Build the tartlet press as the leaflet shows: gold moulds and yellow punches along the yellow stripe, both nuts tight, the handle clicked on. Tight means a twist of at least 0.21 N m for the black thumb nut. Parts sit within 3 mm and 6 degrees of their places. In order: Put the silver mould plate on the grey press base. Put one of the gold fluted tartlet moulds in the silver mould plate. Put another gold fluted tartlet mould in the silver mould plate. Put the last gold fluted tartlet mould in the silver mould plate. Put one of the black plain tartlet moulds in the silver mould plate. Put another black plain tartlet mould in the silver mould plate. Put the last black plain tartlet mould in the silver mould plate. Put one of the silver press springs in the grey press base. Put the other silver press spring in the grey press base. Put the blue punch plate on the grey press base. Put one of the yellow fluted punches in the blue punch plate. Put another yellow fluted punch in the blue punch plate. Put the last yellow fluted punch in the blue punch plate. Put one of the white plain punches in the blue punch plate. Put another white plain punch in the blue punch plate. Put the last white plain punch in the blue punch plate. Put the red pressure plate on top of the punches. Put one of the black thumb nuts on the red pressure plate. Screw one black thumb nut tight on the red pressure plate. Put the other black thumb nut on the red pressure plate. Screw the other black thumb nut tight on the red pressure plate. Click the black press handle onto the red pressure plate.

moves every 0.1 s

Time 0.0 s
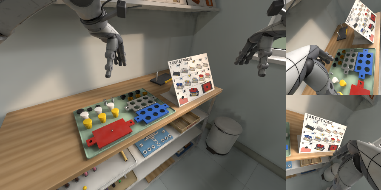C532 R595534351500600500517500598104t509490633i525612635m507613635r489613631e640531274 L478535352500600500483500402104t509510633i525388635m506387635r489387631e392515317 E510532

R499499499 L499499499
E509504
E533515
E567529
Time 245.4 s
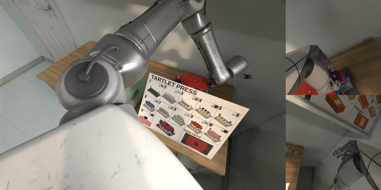C553 R615527290500600500585500553104t509490633i525612635m507613635r489613631e624503200 L607633373499600500467500405012t515469634i516429635m507453578r489457569e530528363 E558553

L498499500500552499500t501481494i503522493m500500497r500500497
L498499499500553499500t502479493i504523492m500500497r500500497
L499499499499554499500t501480494i503521493m500500497r500500497e471501514
L499499499499554499500t501482495i503519494m500500497r500500497
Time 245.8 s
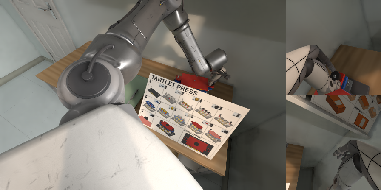C553 R615527290500600500585500553104t509490633i525612635m507613635r489613631e625503199 L608634373499600500416500446012t515469634i517430635m507453575r489457566e515530371 E558553

L499499499499554499500t501484495i502517494m500500497r500499497
L499499499499553499500t501486496i503515495m500500497r500499497
L500498499499553499500t501487497i502514496m500500497e522499490
L500498499499554499500t501487496m500500497r500499498e523516492
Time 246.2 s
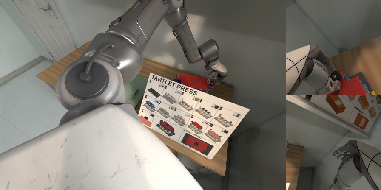C553 R615527291500600500585500553104t509490633i525612635m507613635r489613631e625503199 L608633373501600501405500530013t515471634i517431635m507453570r489456562e517527370 E558553

L500498498499554500500t501483495i502515495m500499497e522536495
L499498499500553501500t501483496i502514496r500499499e524550494
Re501502501 L499498500500553501500t501483496i502512496r500498499e530561487
L498498500499541501500t501492498i501506498r500499500e530555484
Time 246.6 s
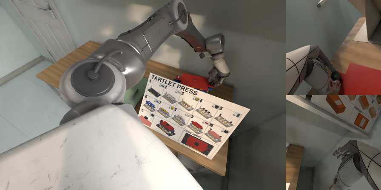C553 R615527290500600500585500553104t509490633i525612635m507613635r489613631e624503199 L608633373501600501445500584013t515471634i517431635m507452568r489454561e525544368 E558553

L498499499499520501500t500501500i500501500m500501501r500501501
Li500501500
L499498499t500502500i500501500r500501500
Lt500501500
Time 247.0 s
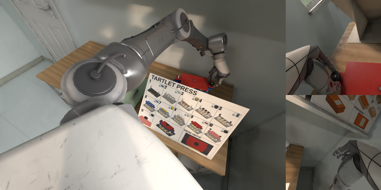C553 R615527290500600500585500553104t509490633i525612635m507613635r489613631e624503199 L607633373500600500461500592016t515472634i517429636m507453569r489455561e528551366 E558553

Lt500502500i500500499
Lt499504500i500497499
Lt499503500
hold
Li500498500m500500505r500501504
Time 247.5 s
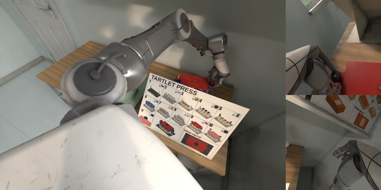C553 R615527290500600500585500553104t509490633i525612635m507613635r489613631e624503199 L607634373500600500460500592020t514476634i517426635m507453569r489455561e528551365 E558553

L499499498500489500500i500498501m500500506r500501506
L499499498500468500500i500498501m500500507r500501506
L498498499500453500500m500500506r500500506
L498497499500448499500m500500502r500500504
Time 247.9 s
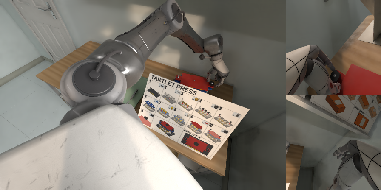C553 R615527290500600500585500553104t509490633i525612635m507613635r489613631e624503199 L607634373499600500436500577022t514476634i517423636m507453576r489457568e518544371 E558553

L499498498500447499500m500500502
L500498498501447499500m500500502r500500501
L501498497501447500500
L501498497500446499500
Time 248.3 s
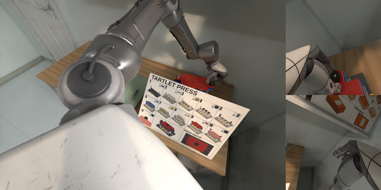C553 R615527290500600500585500553104t509490633i525612635m507613635r489613631e625503199 L608634373499600499400499501022t514476634i517423636m507453579r489456571e515529371 E558553

L501497499501446499500e535465474
L499498501502446500500e532480477
L496500501502447501500e527498484
L496500500502447501500e521516492
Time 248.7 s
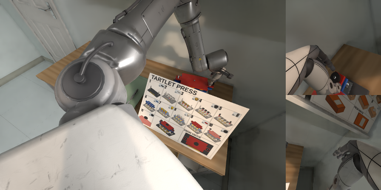C553 R615527290500600500585500553104t509490633i525612635m507613635r489613631e624503200 L608633374502600498428500431022t514476634i517423636m507453580r489456571e525520364 E558553

L497501499501446502500t501497500i500504500e519531496
L497502498501446503500t501496500i500505500
L497501496501459502500t501496500i500506500
L499499495502479501500t501496501
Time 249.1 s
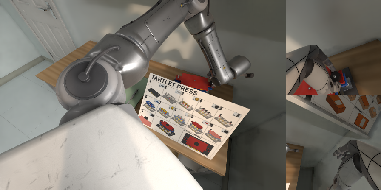C553 R615527290500600500585500553104t509490633i525612635m507613635r489613631e624503199 L607633373501600499490499400016t515472634i517428636m507453580r489456571e533528360 E558553

L499499498501505501500
L499499500501531501500t500499500i500504499
L498499500500547500500t501498499i500503499e462507526
L497499499500553500500
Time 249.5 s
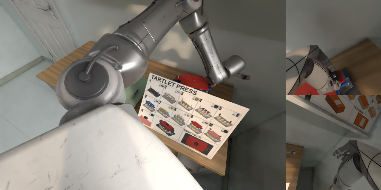C553 R615527290500600500585500553104t509490633i525612635m507613635r489613631e624503200 L607633373500600500467500405014t515471635i516429636m507453580r489456571e526529366 E558553

L498499500500554499500
L499499499499554499500t500496499i500505499
L499499499499553499500t501490498i502511498m500500498r500500498e481498508
L499499499499553499500t501483496i502516496m500500496r500500497
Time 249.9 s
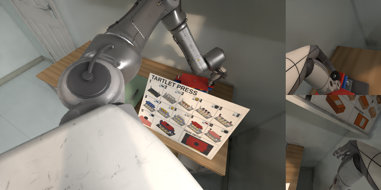C553 R615527290500600500585500553104t509490633i525612635m507613635r489613631e625503199 L608634373499600501407500464013t515470634i516429635m507453579r489456571e513529372 E558553

L499499499499553499500t502482495i503517495r500500497
L500499499499554499500t501485496i502514495m500500497r500500497e520501491
L500498499499554499500t501489497i502511497m500500497r500500497e524516492
L500498498499554500500t501491498i501508498m500500497r500500497e521533494
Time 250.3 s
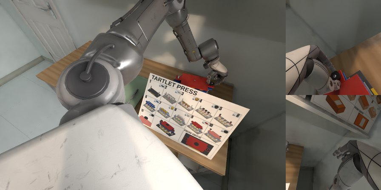C553 R615527291500600500585500553104t509490633i525612635m507613635r489613631e625503199 L608634373501600501408501539012t515470634i517431635m507453575r489456566e518530370 E558553

L500498499499553501500t501491498i501507498m500500497r500499497e523549493
Re501502500 L499499499500553501500t501490498m500500497r500499497e530561487
L498499499500541501500t500495499i500503499m500500499r500500499e528553484
L499499499499520501500t500501500i500501500m500500502r500501502
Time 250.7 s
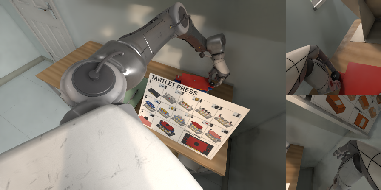C553 R615527290500600500585500553104t509490633i525612635m507613635r489613631e624503199 L607634373501600500456500590013t515470634i517430635m507453571r489456563e527548366 E558553

L499498499499506501500i500501500
Lt500502500i500501500
Lt500501500i500500499
Lt500502500
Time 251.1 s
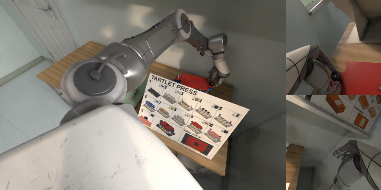C553 R615528290500600500585500553104t509490633i525612635m507613635r489613631e624503199 L607634373500600499461500592016t515472634i517428635m507453573r489456565e529551365 E558553

Lt499505500i500496500
L499499498t499504500i500494500m500500502r500500503
Lt500502500m500501504r500500504
Li500498500m500500505r500500504
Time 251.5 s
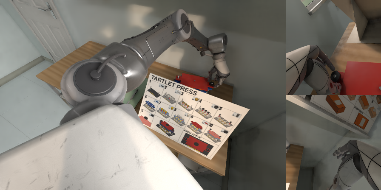C553 R615528290500600500585500553104t509490633i525612635m507613635r489613631e624503199 L607634373500600499461500592022t514476634i517423635m507453576r489457568e529551365 E558553

Lm499500504r500500503
hold
hold
L499499499501479500500m500500501
L499499499501459500500
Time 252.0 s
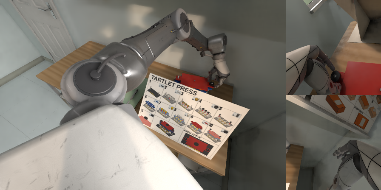C553 R615528290500600500585500553104t509490633i525612635m507613635r489613631e624503199 L608634373499600500451500587022t514476634i517422635m506453580r489457571e526549367 E558553

L497498499500450499500
L497498498500449499500
L499498498500449499500
L501498498500448499500
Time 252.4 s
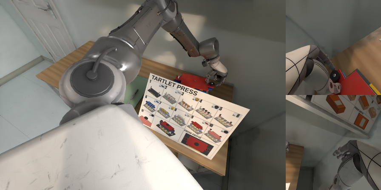C553 R615527290500600500585500553104t509490633i525612635m507613635r489613631e625503199 L608634373499600500409499541022t514476634i517422635m507453580r489457571e513536373 E558553

L501498497500448499500
L500498497500449499500
L500497499501449499500e534469475
L499497501502449500500e530484479
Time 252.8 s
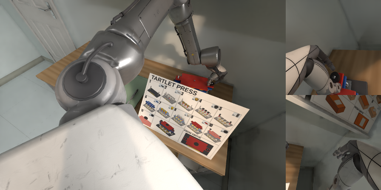C553 R615528290500600500585500553104t509490633i525612635m507613635r489613631e624503199 L608634373501600498405500469022t514476634i517422635m507453580r489457571e521521366 E558553

L496500501502448502500e524503487
L497500499502448502500t500498500i499501500e518521495
L497501498501448502500t501495500i499504500e516535499
L497501497501452502500t501495500e520532494
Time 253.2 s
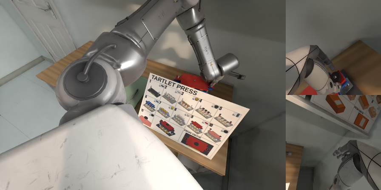C553 R615527290500600500585500553104t509490633i525612635m507613635r489613631e624503200 L608633374502600499452500413021t514475634i516423635m507453580r489457571e527527365 E558553

L497501497501470502500t501495500i500505500
L499499497501492501500i500505500
L500498499501518500500i500502500
L499499500501539500500t501490497i502510497m500500498r500500499
